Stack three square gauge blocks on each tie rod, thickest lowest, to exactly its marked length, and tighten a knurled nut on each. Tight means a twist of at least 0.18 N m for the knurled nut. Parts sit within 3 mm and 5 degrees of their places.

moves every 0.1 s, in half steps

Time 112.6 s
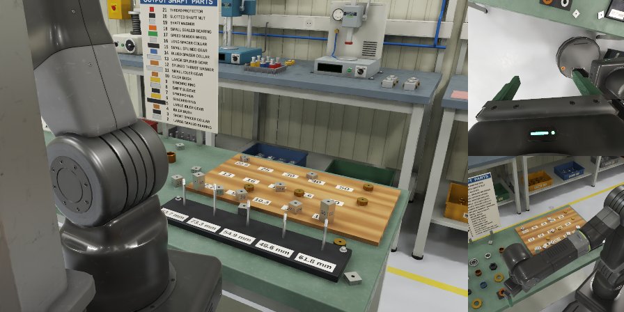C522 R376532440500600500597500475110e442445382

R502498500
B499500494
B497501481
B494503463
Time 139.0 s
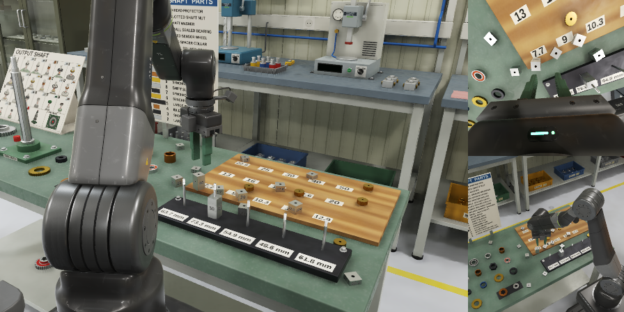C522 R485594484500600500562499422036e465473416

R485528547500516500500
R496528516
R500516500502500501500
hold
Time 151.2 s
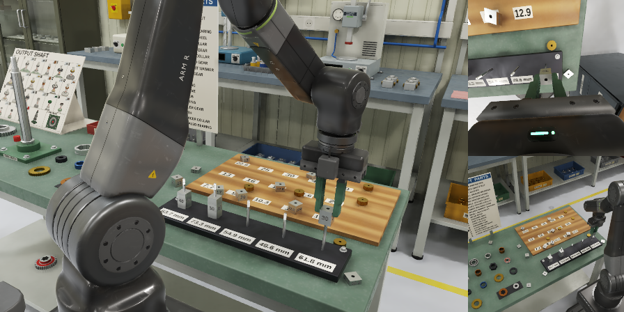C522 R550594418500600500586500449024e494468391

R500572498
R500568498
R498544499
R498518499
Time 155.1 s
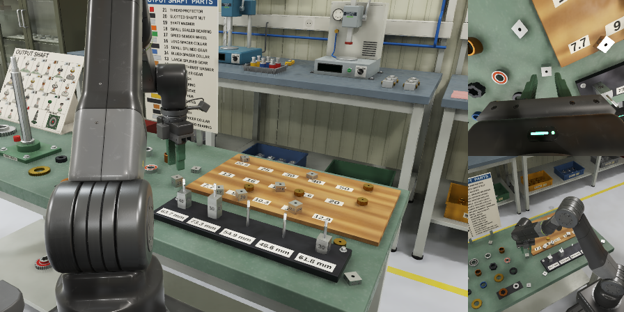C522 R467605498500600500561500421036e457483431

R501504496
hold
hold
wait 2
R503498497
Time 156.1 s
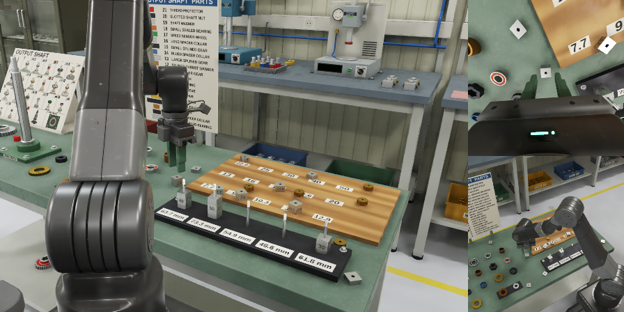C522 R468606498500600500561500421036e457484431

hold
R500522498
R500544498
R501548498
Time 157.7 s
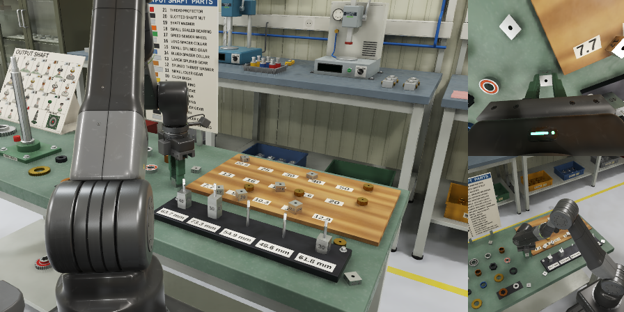C522 R468615498500600500561500421024e456488436

R513478484500496500500
R527456466500492500500
R545450441502490500500
R557458424500488500500
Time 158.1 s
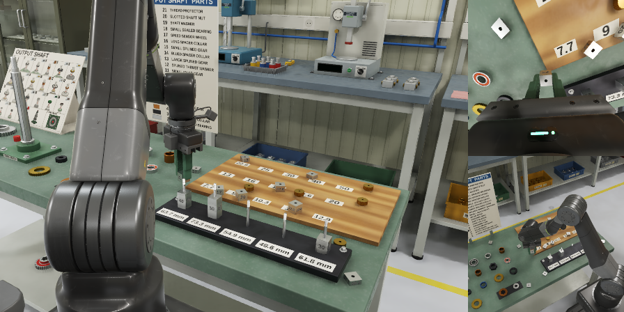C522 R475607489500600500566500425024e459482429

R565462415500486500500
R567466415500484500500
R566468413500484500500
R566468413498484499500
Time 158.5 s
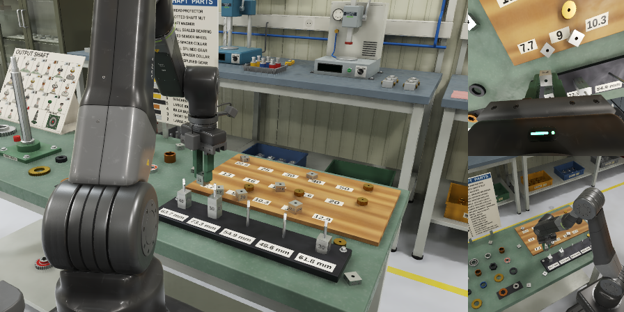C522 R489601471499600501574501433024e467473416

R566468413498484499500
R566468413500484498500
R566468413500486500500
R566468413500486500500
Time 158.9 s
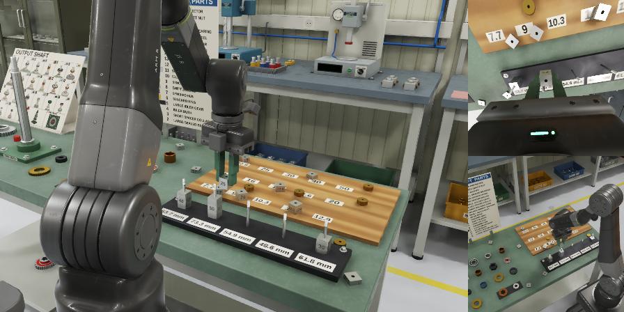C522 R501595455500600501580501440024e472467401

R564474418498486499500
R555480426498488499500
R537496451500490498500
R520510474500492498500
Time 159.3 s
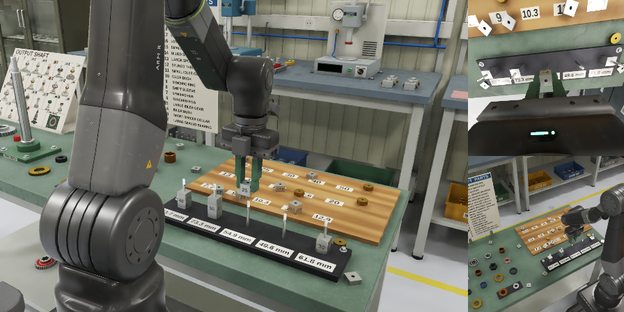C522 R513592440500600500586500448024e474464392

R508510492
hold
hold
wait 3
R498500500
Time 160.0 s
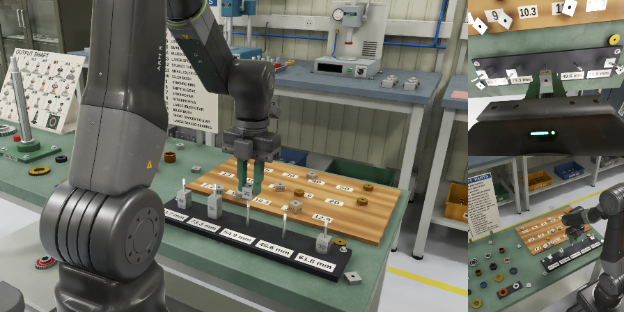C522 R514593440500600500586500449024e475464393

hold
hold
hold
R500502498
R500508498
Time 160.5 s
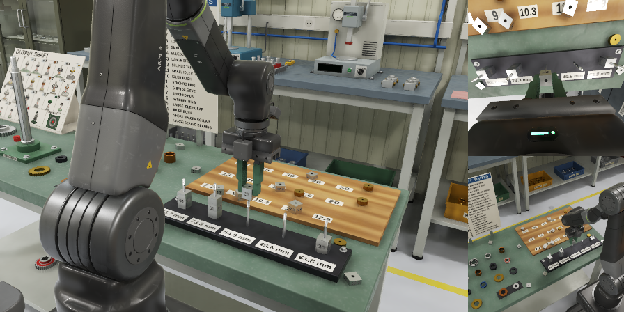C522 R514593440500600500586500449024e475464393

R500512498
R498518499
R498536499
R500556500
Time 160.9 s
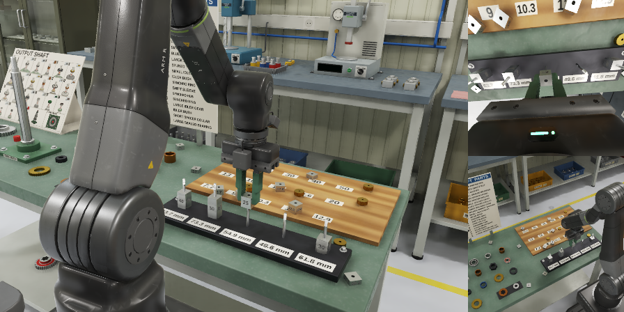C522 R513600440500600500586500449024e477466397

R500566500
R500562498
R500540498
R500516498
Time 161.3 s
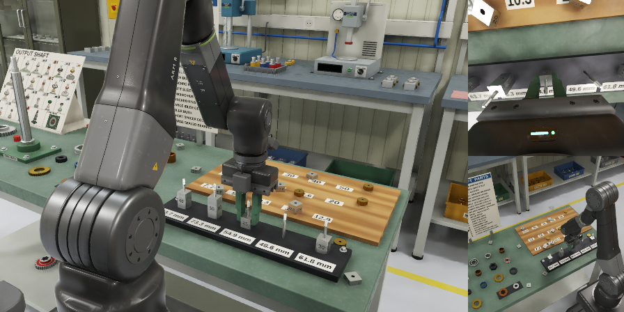C522 R513611440500600500586500449024e482471408

R500502498
hold
hold
R500500500500500500515
R500500500500500500512
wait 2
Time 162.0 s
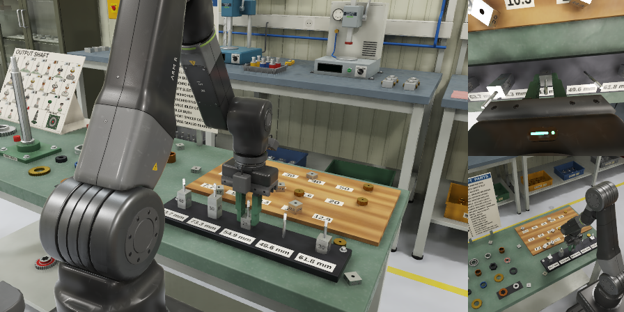C522 R514611440500600500586500449029e482471408

hold
R500500498
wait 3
R498472499
R500442500
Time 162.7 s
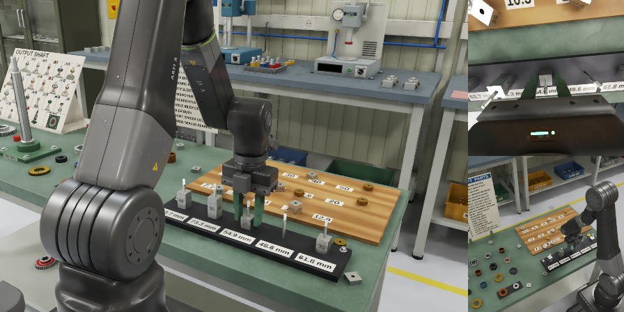C522 R514609440500600500586500449036e481470407

R512422507500504500500
R529424517500510500500
R554454534500520500500
R576490549500528500500
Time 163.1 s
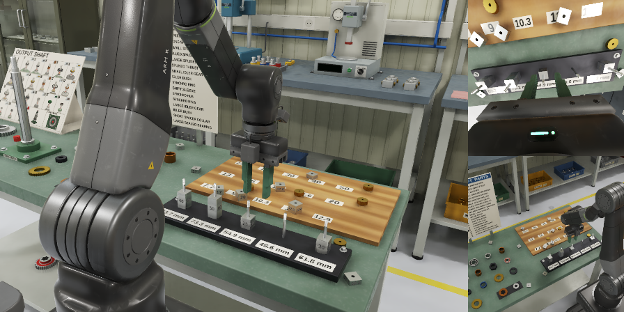C522 R520595444500600500582500443036e479467398

R587512558500532500500
R587516556500530500500
R576518549500528500500
R564522541500524500500
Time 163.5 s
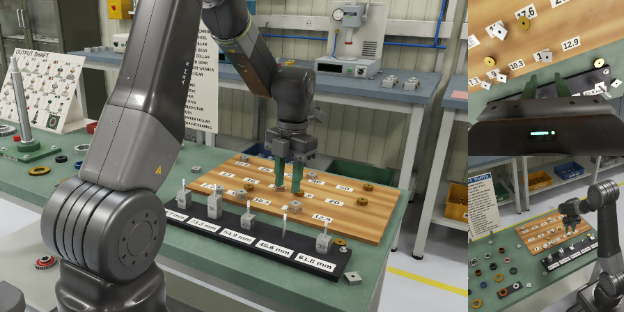C522 R538598455500600500567500426036e491474410

R537526524
R512524507501504498500
R498514499
hold
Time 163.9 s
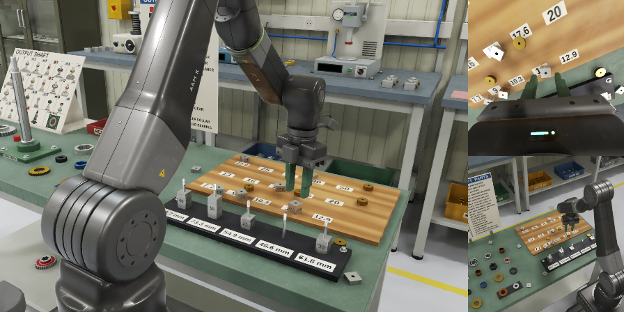C522 R542603459500600500563500422036e495478415

hold
hold
R500522500
R500544498
R500546498
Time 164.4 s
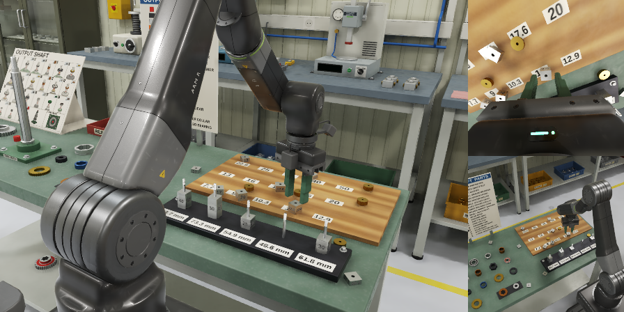C522 R543608459500600500563500422036e497480417

R498532499
R498516499
hold
hold
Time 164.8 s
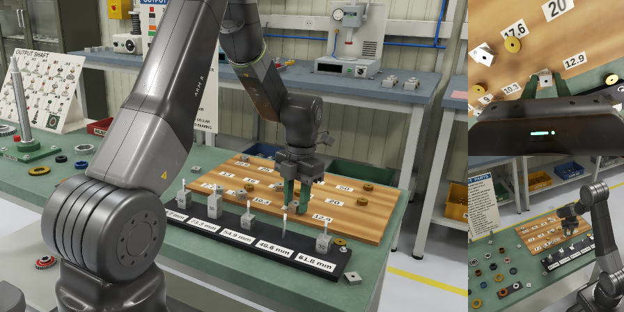C522 R542613459500600500563500422036e498482420

R500498498500500500464
hold
hold
hold
hold
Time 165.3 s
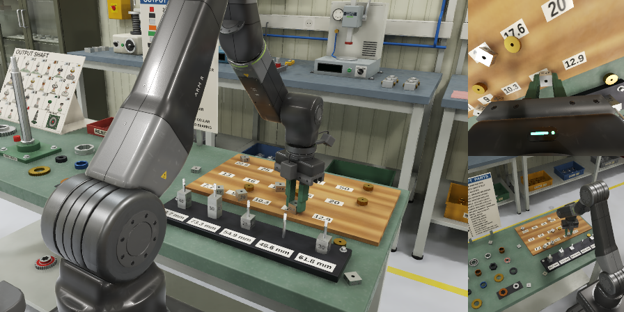C522 R542613459500600500563500422024e498482420

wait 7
R500474492
R503448479500496500500
R507436453500488500500
R513440429500480500500
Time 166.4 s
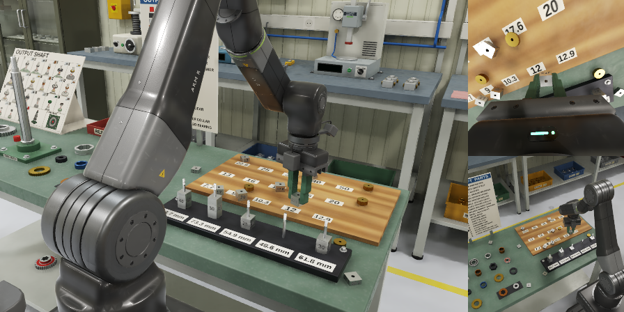C522 R543604454500600500566500425024e496477413

R515448414500476500500
R517456407500478500500
R517462405498480500500
R517464407498482500500
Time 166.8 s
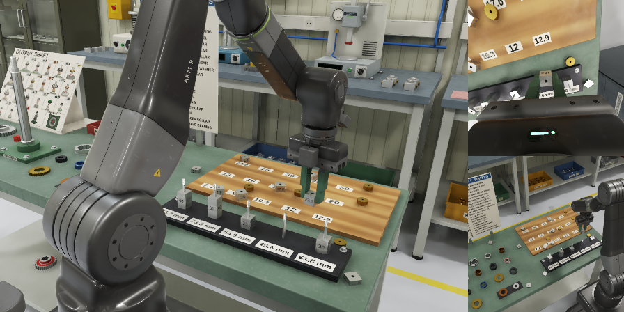C522 R547595435500600500577500437024e493470398

R515470412500480500500
R513478422500480500500
R507494449498484499500
R504508474498490499500
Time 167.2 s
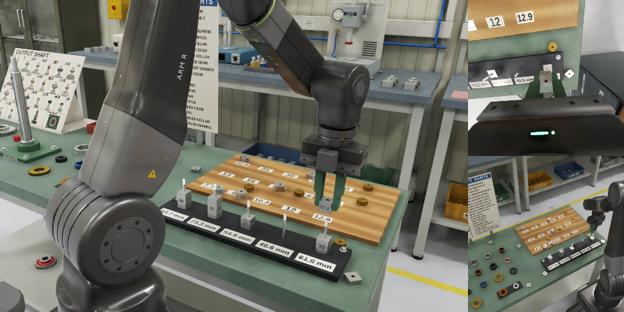C522 R550590419500600500585500448024e491467389

hold
R500502498
hold
hold
R498504500
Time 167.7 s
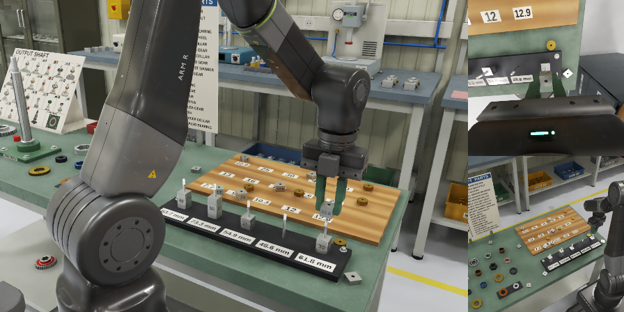C522 R550592418500600500586500449024e492467389

R498510500
R498514500
R498516499
R498524499
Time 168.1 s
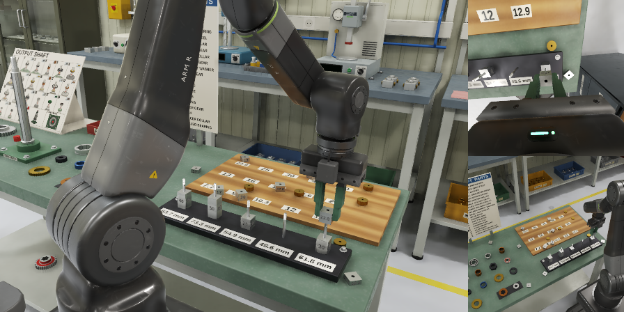C522 R550595418500600500586500449024e494468391

R500534498
R500540500
R498536500
R498524499
